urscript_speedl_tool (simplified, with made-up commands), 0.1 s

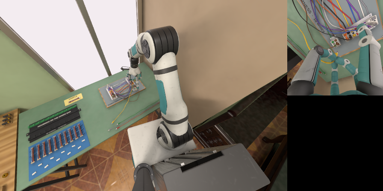R -77 692 589, -3 99 -10, 81 9 57, 1, tips 0 -8 133, 89 -29 146, 5 5 131, -7 7 134, -89 -29 145. Base. Camera 832, 0 85 52, 100 0 0

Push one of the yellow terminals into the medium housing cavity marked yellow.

speedl(in_tool([0.231, 0.010, 0.013, -0.27, 0.03, 0.06]), a=5)
rq_move(255)
set_thumb([0.000, 0.000, 0.000])
set_index([0.000, 0.000, 0.000])
set_middle([0.000, 0.000, 0.000])
set_ring([0.000, 0.000, 0.000])
set_little([0.000, 0.000, 0.000])
set_base([0.000, 0.000, 0.00])
